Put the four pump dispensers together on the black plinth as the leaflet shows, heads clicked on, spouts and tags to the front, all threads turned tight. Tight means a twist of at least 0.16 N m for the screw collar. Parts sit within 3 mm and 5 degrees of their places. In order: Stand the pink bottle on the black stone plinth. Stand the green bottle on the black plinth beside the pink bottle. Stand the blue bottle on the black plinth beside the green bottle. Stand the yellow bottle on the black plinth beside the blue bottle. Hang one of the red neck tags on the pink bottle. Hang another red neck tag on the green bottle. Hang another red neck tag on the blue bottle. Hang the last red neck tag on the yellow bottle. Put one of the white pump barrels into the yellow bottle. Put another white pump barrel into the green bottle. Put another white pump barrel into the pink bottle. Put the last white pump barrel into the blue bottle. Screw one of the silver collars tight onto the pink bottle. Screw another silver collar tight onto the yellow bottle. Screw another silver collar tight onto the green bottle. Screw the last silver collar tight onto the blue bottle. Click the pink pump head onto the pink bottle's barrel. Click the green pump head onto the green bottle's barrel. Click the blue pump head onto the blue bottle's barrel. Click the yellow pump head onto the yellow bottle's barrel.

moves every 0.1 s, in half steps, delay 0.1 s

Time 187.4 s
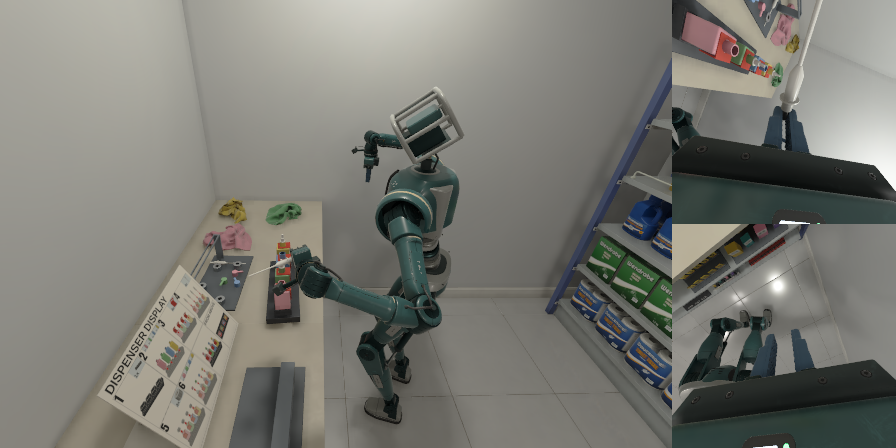C530 R547652628500600500522500598021e617611653 L475637443467532589476406525006e562651400

hold
hold
L498500501
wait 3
L495496515520496475500
L489494528539494449500
L485496536547494437500e488482493
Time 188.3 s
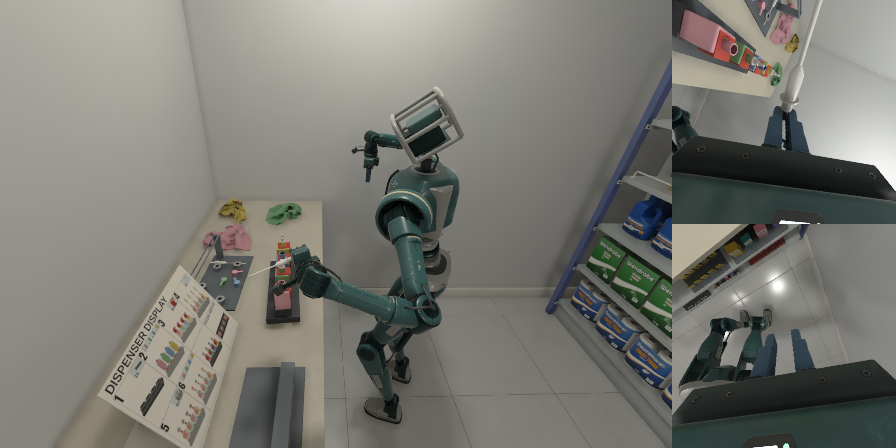C530 R547652628500600500522500598021e617611653 L475637445468529590470407520006e562651400

L485494536546496435500e485494498
L486494537544500434500e478506502
L484494539544504434500
L481494538542506433500
L479494537541510434500
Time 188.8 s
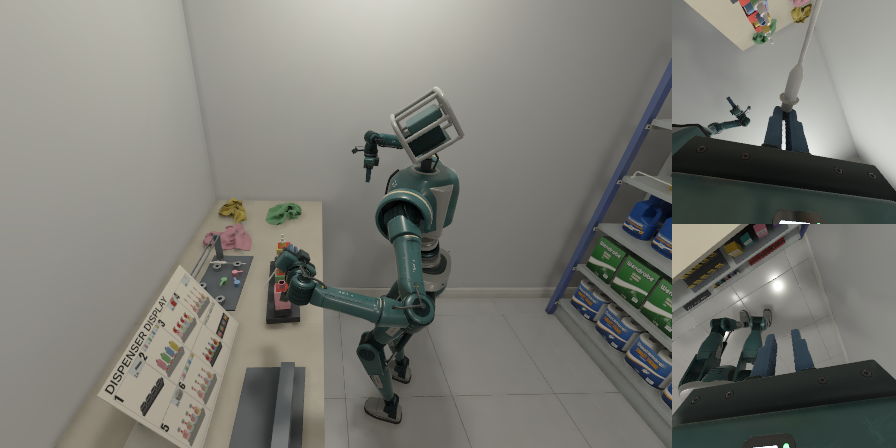C530 R547652628500600500522500598021e617610653 L471635455478506597421440486006e557649400

L476498541538514433500
L471502540536516437500
L465508527524512456500
L464512511511506476500
L477508501
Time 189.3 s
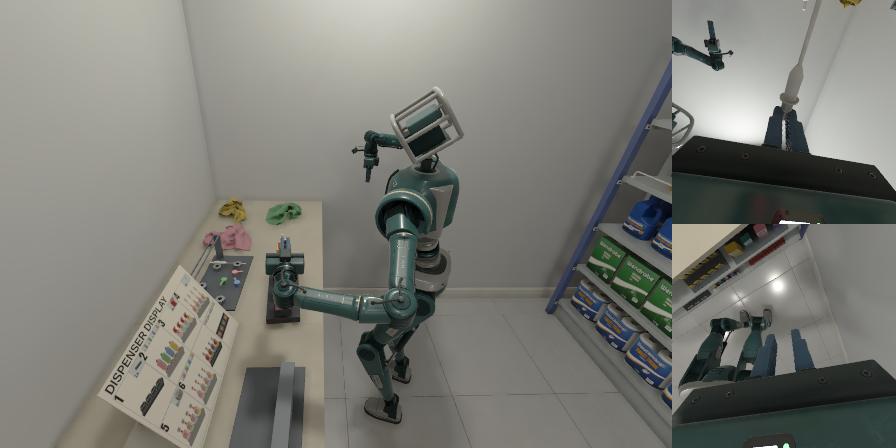C530 R547652628500600500522500598021e617610653 L463636464487483598401496486006e545644399

hold
L500500500500500500500
hold
hold
hold
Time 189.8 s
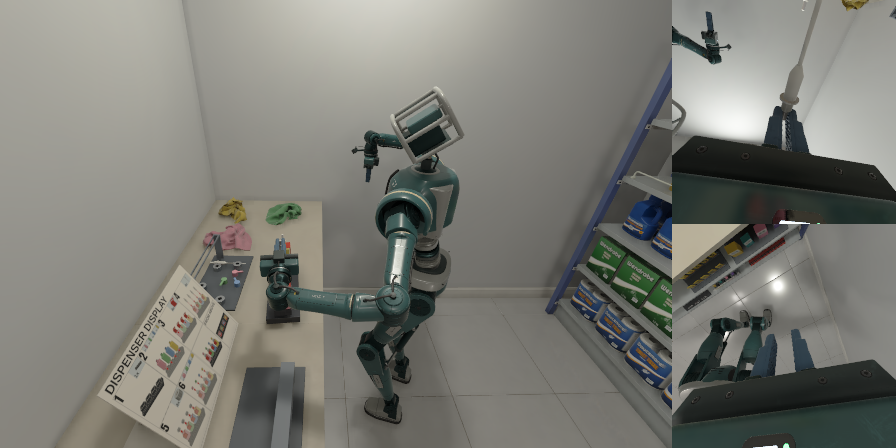C530 R547652628500600500522500598021e617610653 L460637464487483598401501487006e542643399

L496504493501500502500
L492510488e490492499
L495522492
L498534497
L500552500
L503568501
